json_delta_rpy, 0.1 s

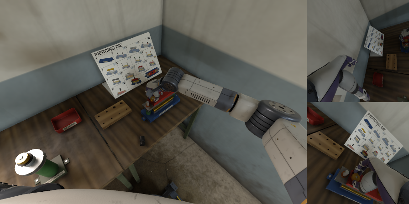R 584 86 987, 1 2 -100, 69 73 2, 20, tips 15 30 124, 24 64 125, 6 65 125, -10 40 60, -21 40 54. L 358 515 1380, 0 0 -100, -100 0 0, 96, tips 15 12 123, 21 -106 124, 4 -106 125, -13 -107 122, -28 -104 102. Base. Head 9 51. Camera 126 12 1518, 63 10 -77, 15 -99 0

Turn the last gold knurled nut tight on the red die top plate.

{"right": {"position": {"x": 0.5, "y": 0.1, "z": -0.2}, "rotation": {"roll": 0.2, "pitch": 0.4, "yaw": -10.7}, "grip": 0.05, "ring": {"ring_x": 0.0, "ring_y": 0.5, "ring_z": -1.3}}}
